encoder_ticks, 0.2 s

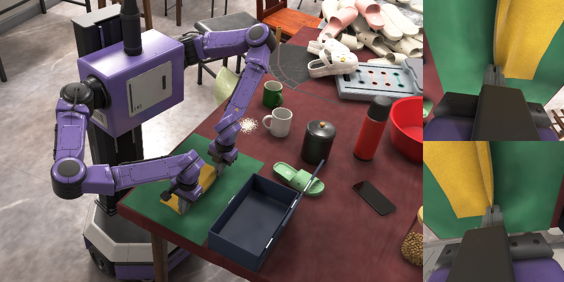R joints 78 45 91 110 -62 -107 0, 437 -139 22, -9 -1 -100, 98 16 -9, 4. L joints 117 23 49 113 -52 -65 10, 401 75 20, -9 -2 -100, -98 -17 9, 4. Torso joints 593. Base. Camera 1109 -799 1114, -50 58 -65, 73 68 4
2932,2555,3081,3297,1339,827,2051,4,3375,2314,2607,3334,1458,1311,2160,4,593,0,0,2048

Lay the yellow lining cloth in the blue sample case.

2953,2567,3082,3320,1359,816,2066,6,3402,2320,2612,3353,1475,1300,2168,0,593,0,0,2048
